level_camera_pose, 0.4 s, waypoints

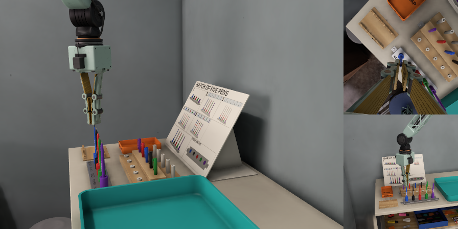R -269 245 1105, 0 100 0, 84 0 -54, 7. Camera 1223, 0 21 98, 100 1 0
R433561526500600500584500446007

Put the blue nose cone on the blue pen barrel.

R433565526500600500584500446007
